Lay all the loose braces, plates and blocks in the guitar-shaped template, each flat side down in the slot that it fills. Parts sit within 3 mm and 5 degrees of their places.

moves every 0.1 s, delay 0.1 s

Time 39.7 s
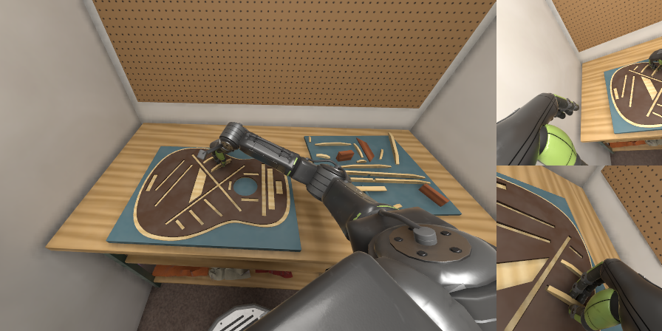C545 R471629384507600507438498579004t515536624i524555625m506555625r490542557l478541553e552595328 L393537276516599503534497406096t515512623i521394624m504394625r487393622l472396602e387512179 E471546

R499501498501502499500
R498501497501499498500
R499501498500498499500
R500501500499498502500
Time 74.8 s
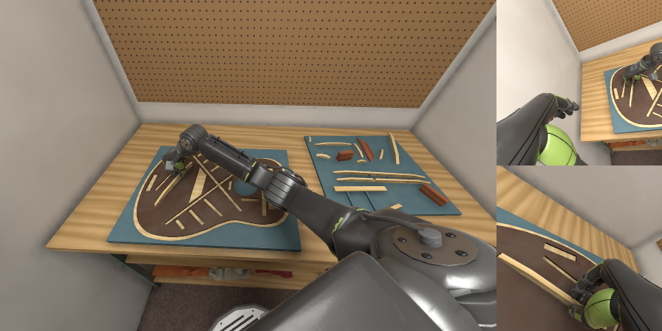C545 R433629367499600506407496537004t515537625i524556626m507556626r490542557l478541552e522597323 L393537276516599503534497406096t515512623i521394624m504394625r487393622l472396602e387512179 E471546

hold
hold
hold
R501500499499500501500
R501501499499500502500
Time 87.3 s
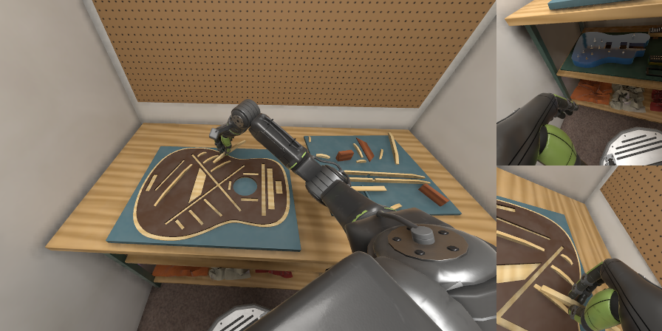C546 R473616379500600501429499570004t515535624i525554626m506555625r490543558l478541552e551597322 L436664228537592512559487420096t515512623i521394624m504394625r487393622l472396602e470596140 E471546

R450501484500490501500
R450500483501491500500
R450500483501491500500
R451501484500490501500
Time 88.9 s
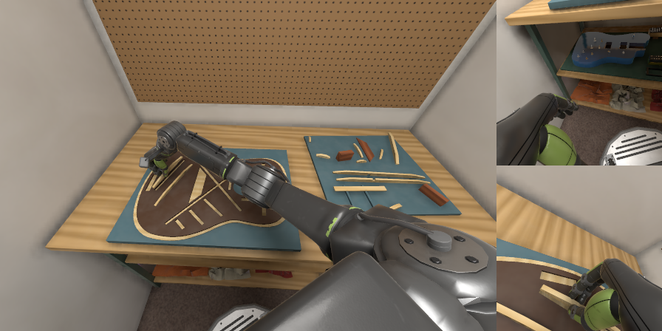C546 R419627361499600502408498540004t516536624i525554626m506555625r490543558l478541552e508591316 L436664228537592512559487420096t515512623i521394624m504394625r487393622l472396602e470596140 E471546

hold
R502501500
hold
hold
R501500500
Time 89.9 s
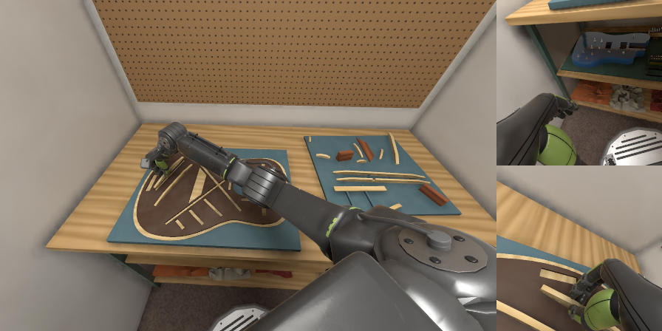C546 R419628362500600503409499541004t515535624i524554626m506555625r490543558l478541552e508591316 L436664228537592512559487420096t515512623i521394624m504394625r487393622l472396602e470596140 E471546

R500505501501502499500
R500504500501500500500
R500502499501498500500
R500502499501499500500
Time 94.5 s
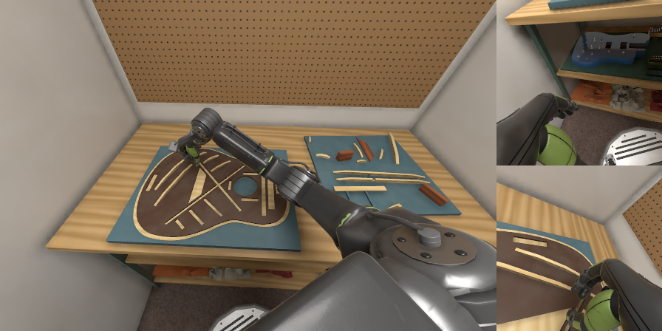C546 R453617369500600502425499566023t515528625i524566625m507565626r490540566l479540559e536598322 L436664228537592512559487420096t515512623i521394624m504394625r487393622l472396602e470596140 E471546

R553501511500513499500
R553501511500513499500
R553501510499513500500
R553501510499513500500
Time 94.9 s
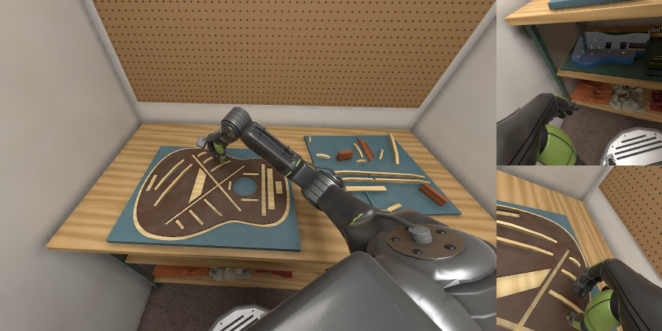C546 R476617373500600501440499580023t515528625i524566625m507565626r490540566l479540559e552601320 L436664228537592512559487420096t515512623i521394624m504394625r487393622l472396602e470596140 E471546

R553501510500513499500
R553500510500513499500
R553500511500513500500
R552500511500513500500
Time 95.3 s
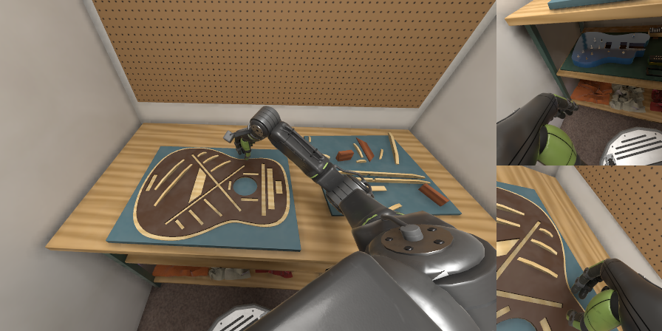C546 R497617377500600501455499589023t515528625i524566625m507565626r490540566l479540559e564601317 L436664228537592512559487420096t515512623i521394624m504394625r487393622l472396602e470596140 E471546

R552501510500513499500
R552501510499513499500
R552500510499513500500
R552500511500513500500e530488488
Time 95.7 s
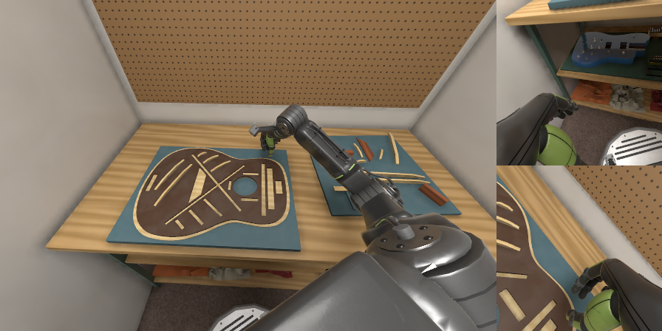C546 R520617382500600501473500596023t515528625i524566625m507565626r490540566l479540559e578599312 L436664228537592512559487420096t515512623i521394624m504394625r487393622l472396602e470596140 E471546

R552500511500513500500
R552500511500513499500
R551501510500512499500
R552500510500513500500
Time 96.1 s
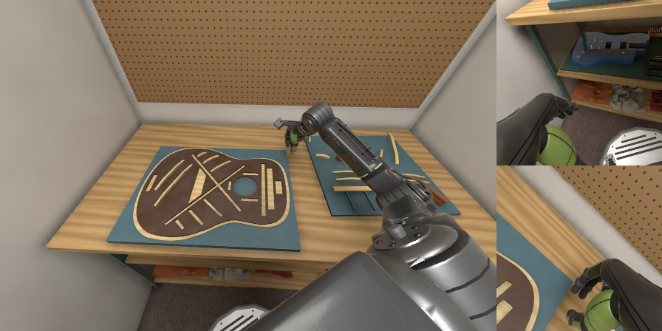C546 R546617388500600500495500600023t515528625i524566625m507565626r490540566l479540559e593593306 L436664228537592512559487420096t515512623i521394624m504394625r487393622l472396602e470596140 E471546

R552500511500513500500
R552501511500513499500
R551502511500513499500
R550504510500513500500
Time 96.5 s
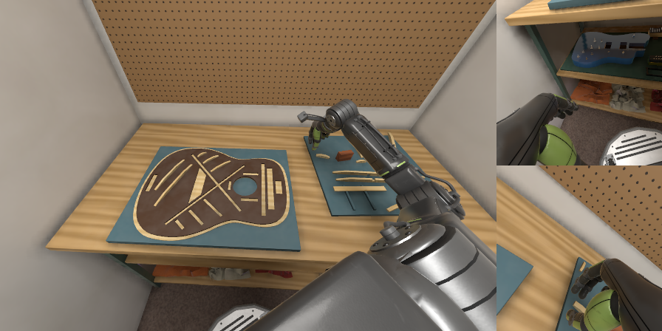C546 R566617392500600500512500599023t515528625i524566625m507565626r490540566l479540559e598589303 L436664228537592512559487420096t515512623i521394624m504394625r487393622l472396602e470596141 E471546

R544509509500511500500
R535513507501508499500
R520516504501505499500
R508515502
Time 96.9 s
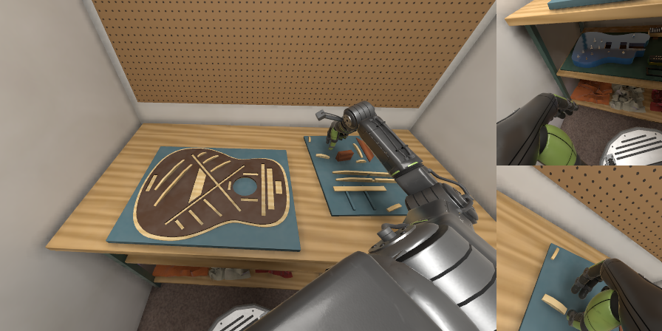C546 R584622395500600501527500596023t515528625i524566625m507565626r490540566l479540559e601588300 L436664228537592512559487420096t515512623i521394624m504394625r487393622l472396602e470596140 E471546

R501509501
R499504500
hold
hold
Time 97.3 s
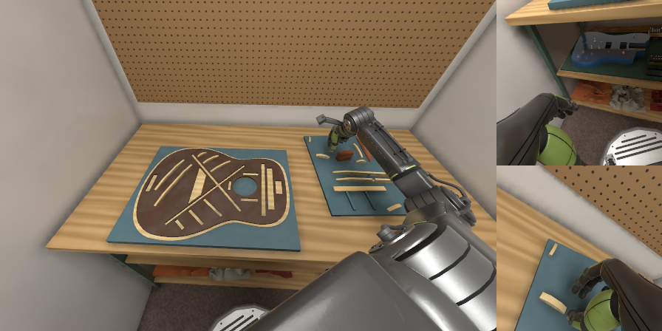C546 R585625396500600501527499596023t515528625i524566625m507565626r490540566l479540559e601589299 L436664228537592512559487420096t515512623i521394624m504394625r487393622l472396602e470596140 E471546

hold
hold
R498500500
R497500499
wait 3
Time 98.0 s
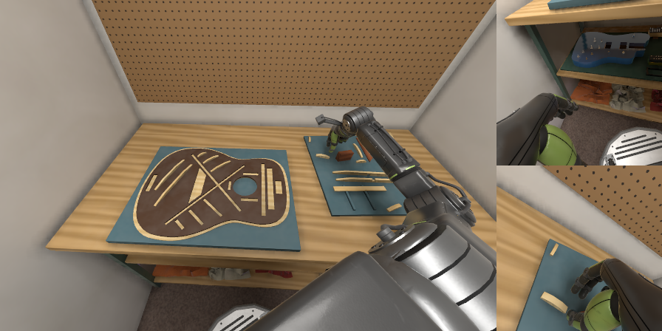C546 R584624395500600501527499596023t515528625i524566625m507565626r490540566l479540559e601589299 L436664228537592512559487420096t515512623i521394624m504394625r487393622l472396602e470596140 E471546

R496505502499501500500
R493511504499502500500
R492515505
R493517504500501500500
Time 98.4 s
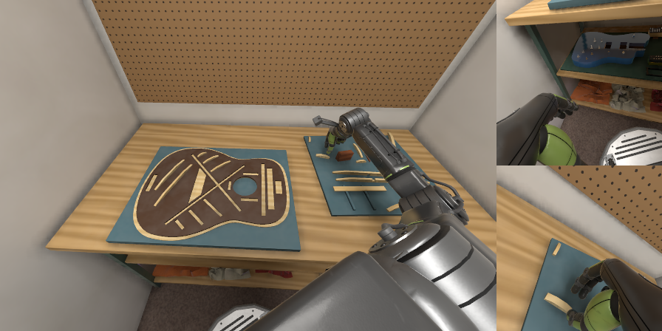C546 R582627396500600499529500596023t515528625i524566625m507565626r490540566l479540559e599591301 L436664228537592512559487420096t515512623i521394624m504394625r487393622l472396602e470596141 E471546

R496517502
R498516501
R499513500
R500510500
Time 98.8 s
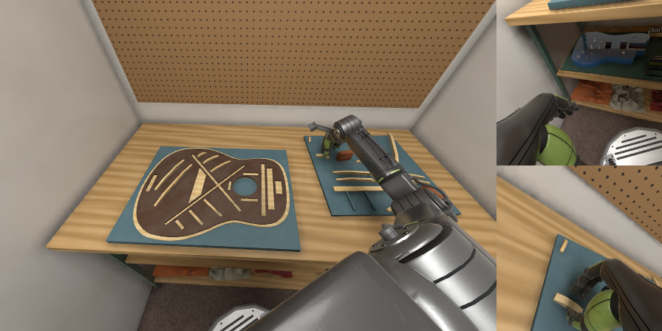C546 R581634397500600500529500596023t515528625i524566625m507565626r490540566l479540559e596594301 L436664228537592512559487420096t515512623i521394624m504394625r487393622l472396602e470596140 E471546

R500505500
hold
hold
Rt500505500i500495500m500494500
R499501500
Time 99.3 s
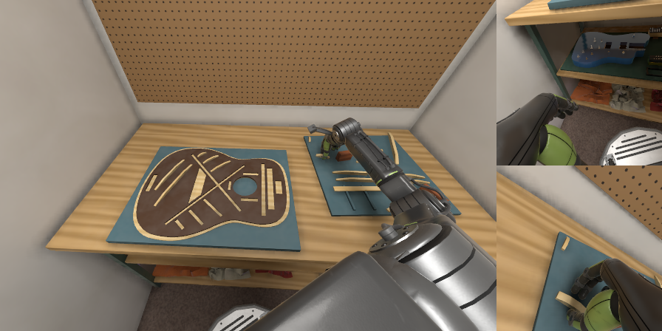C546 R581636397500600500529500596022t515528625i524566625m507565626r490540566l479540559e596595301 L436664228537592512559487420096t515512623i521394624m504394625r487393622l472396602e470596140 E471546

Rt500505500i500495500m500494500
Rt500505500i500495500m500494500
Rt500505500i500495500m500494500
Rt500500499i500495500m500499500
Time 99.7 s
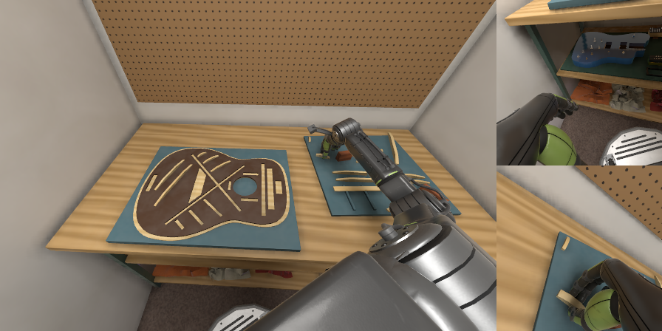C546 R581636397500600500529500596009t515534625i524559626m507557626r490540566l479540559e596595301 L436664228537592512559487420096t515512623i521394624m504394625r487393622l472396602e470596140 E471546

Rt500505498i499498499m499497498
Rt501510497i499498498m499496497r500500497l500500498
Ri499499499
Rt501509498i500498499r500500497l500500497
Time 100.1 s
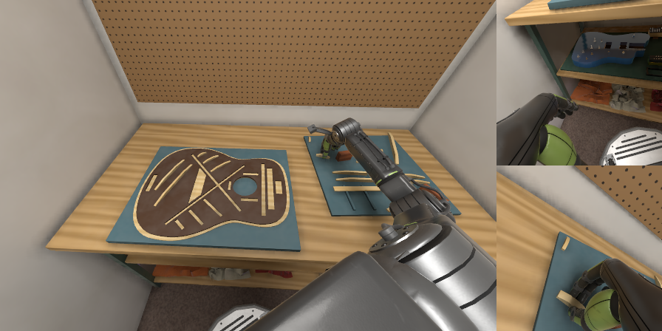C546 R581636397500600500529500596008t515535624i524559625m506557625r490540564l479540558e596595301 L436664228537592512559487420096t515512623i521394624m504394625r487393622l472396602e470596140 E471546

Ri499496499r500500497
Rt501507498l501500498
Rr500500497l501501498
hold
Rr500501498l500500498
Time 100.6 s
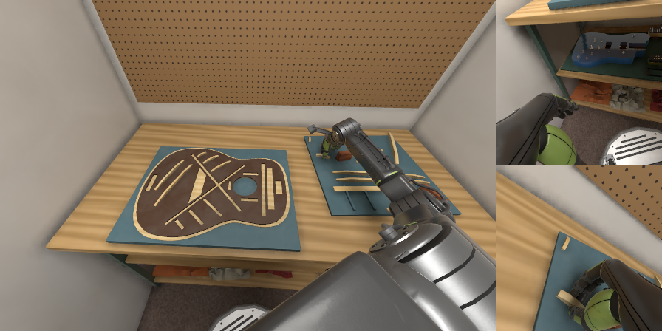C546 R581636397500600500529500596008t515535624i523558625m506557625r490540560l479540555e596595301 L436664228537592512559487420096t515512623i521394624m504394625r487393622l472396602e470596140 E471546

hold
Rt500508498r500501498l500501498
hold
R500499499
R500495499
R499489500
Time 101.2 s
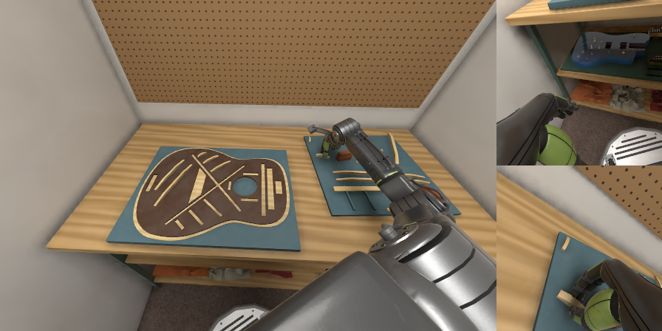C546 R581636397500600500529500596008t515535625i523558625m506557625r490542557l479541552e596594301 L436664228537592512559487420096t515512623i521394624m504394625r487393622l472396602e470596140 E471546

R499482500
R499476500
R499472500
R500472500
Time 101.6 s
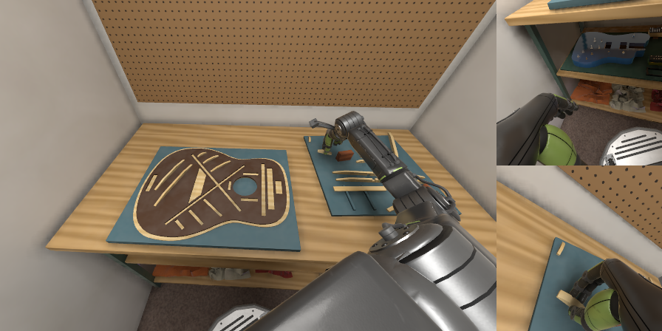C546 R581627397500600500529500596008t515535625i523558625m506557625r490542557l479541552e598591302 L436664228537592512559487420096t515512623i521394624m504394625r487393622l472396602e470596140 E471546

R500476500
R499482500
R499489500
R499494500
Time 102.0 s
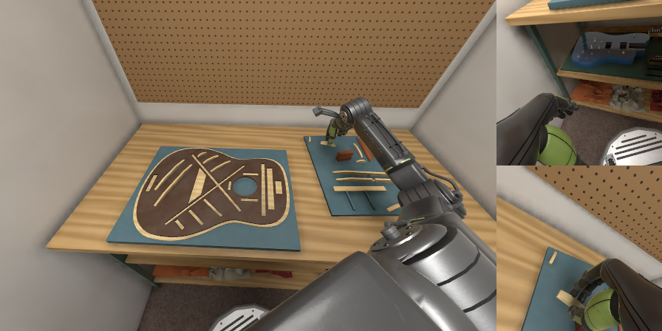C546 R581617397500600500529500596008t515535625i523558625m506557625r490542557l479541552e598588304 L436664228537592512559487420096t515512623i521394624m504394625r487393622l472396602e470596140 E471546

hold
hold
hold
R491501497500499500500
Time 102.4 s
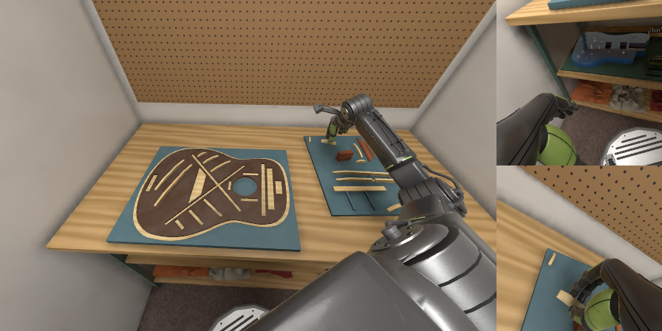C546 R581616397500600500529500596008t515535625i523558625m506557625r490542557l479541552e598587304 L436664228537592512559487420096t515512623i521394624m504394625r487393622l472396602e470596140 E471546

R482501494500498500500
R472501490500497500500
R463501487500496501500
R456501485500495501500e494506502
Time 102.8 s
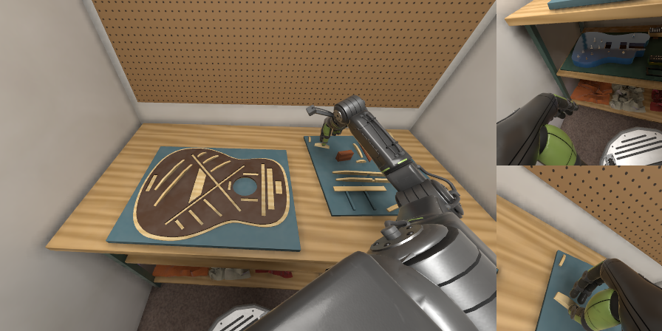C546 R572616394500600500526500597001t515539623i523556625m506555624r490542557l479541552e597589304 L436664228537592512559487420096t515512623i521394624m504394625r487393622l472396602e470596140 E471546

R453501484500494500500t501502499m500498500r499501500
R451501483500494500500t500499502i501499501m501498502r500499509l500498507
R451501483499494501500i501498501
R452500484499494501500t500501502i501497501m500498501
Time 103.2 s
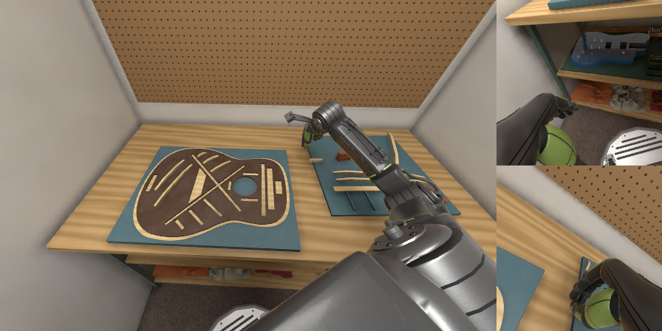C546 R552616387500600500518500598000t515541624i523555625m506552625r490541562l479540556e594592305 L436664228537592512559487420096t515512623i521394624m504394625r487393622l472396602e470596141 E471546

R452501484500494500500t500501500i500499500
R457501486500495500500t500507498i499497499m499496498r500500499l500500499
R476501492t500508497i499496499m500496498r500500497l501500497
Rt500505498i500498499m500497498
